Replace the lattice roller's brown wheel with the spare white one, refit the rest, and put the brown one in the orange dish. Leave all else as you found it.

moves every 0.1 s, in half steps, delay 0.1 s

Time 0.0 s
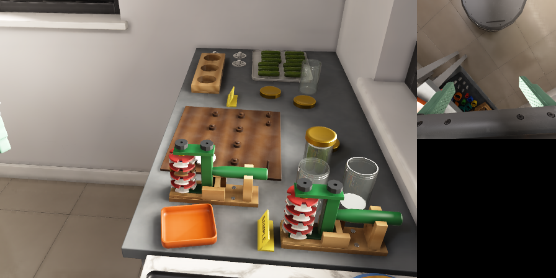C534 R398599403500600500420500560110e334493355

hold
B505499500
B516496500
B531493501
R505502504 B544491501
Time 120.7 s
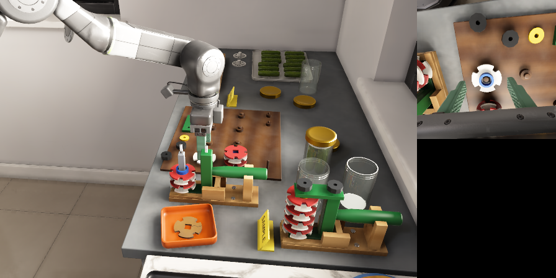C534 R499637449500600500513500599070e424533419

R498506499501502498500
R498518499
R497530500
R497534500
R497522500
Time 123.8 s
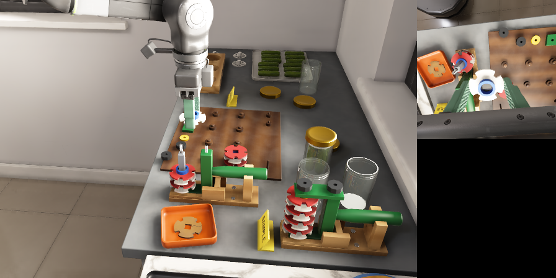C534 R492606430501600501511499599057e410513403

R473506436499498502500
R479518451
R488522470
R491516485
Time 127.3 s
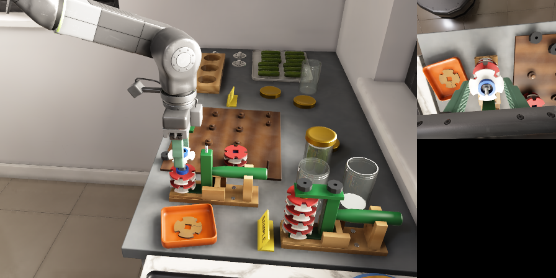C534 R488621419500600500510500600057e412514400

R497540500
R496532499
R497516498
R498502499
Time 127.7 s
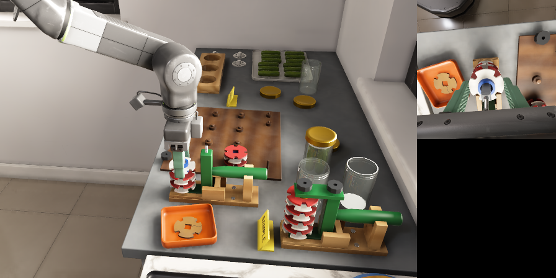C534 R488629419500600500510500600057e415516401

hold
hold
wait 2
R497498500498500499513
hold
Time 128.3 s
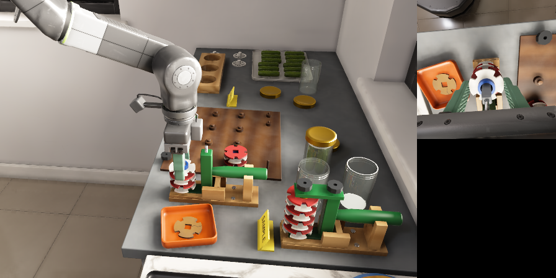C534 R488629419500600500510500600057e415516402

hold
hold
hold
hold
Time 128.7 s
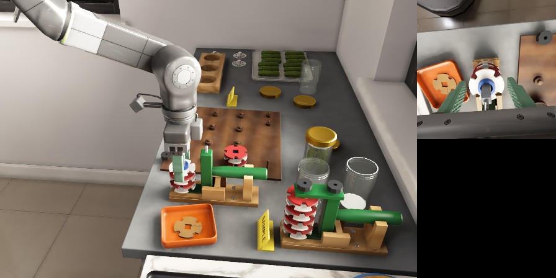C534 R488629419500600500510500600070e415516402

R498494499
R498476499
R497450500
R497418500
R499400502
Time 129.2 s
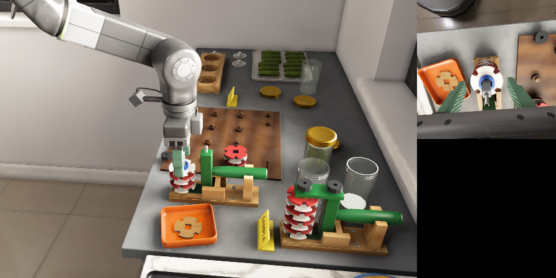C534 R488622419500600500510500600070e411513400

R508416509500506500500
R523446523500512500500
R550472546500514500500
R574488565500516500500
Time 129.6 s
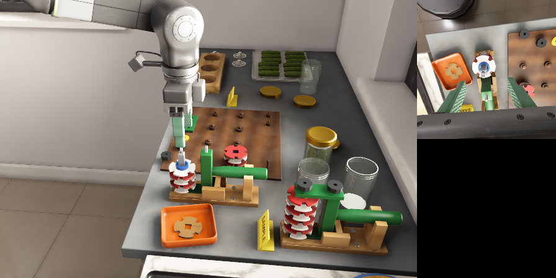C534 R492606423500600500516500599070e411513401

R584510575500516500500
R584528575500514500500
R573552566501514498500
R560574554501516498500
